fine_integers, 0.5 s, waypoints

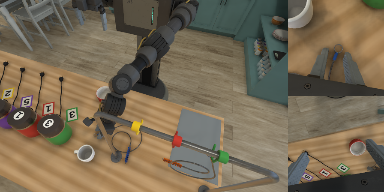R 444 -107 1175, 0 0 -100, 0 100 0, 110. L 796 52 875, 31 -35 -88, -75 -66 0, 30. Camera 978 323 1522, -56 -19 -81, -34 94 2
44420,-10672,117466,-32,-31409,-7,11000,79624,5218,87530,26166,-11794,6506,2967

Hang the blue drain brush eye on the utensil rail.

44397,-10698,117422,-20,-31412,-10,11000,79638,5177,87502,26071,-11820,6509,12
